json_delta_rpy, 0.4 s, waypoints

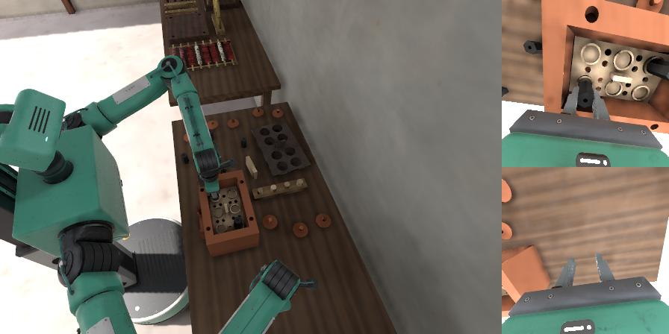R 504 -489 926, 0 1 -100, -18 -98 -1, 40. L 454 -58 881, 0 0 -100, -17 -99 0, 26. Base. Camera 393 -575 1788, 22 52 -83, 92 -39 0

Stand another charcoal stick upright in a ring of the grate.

{"right": {"position": {"x": -0.2, "y": 0.1, "z": -0.1}}, "left": {"position": {"x": 0.1, "y": 0.0, "z": -15.0}, "rotation": {"roll": -0.1, "pitch": -0.1, "yaw": 0.0}, "grip": 0.36}}
